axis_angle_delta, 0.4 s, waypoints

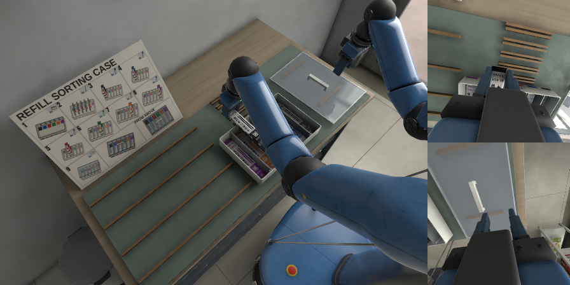R 376 -402 108, 10 -2 -99, -15 -99 0, 44. L 577 -28 81, 19 -2 -98, -15 -99 0, 33. Base. Camera 246 394 830, 35 -34 -87, -76 -65 -5

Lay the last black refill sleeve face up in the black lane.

right position: 0.0 0.0 0.0
left position: -5.6 -9.6 -0.1; rotation: -0.44 -0.90 0.00 0.5; gripper: 0.0
base: 0.0 0.0 0.0
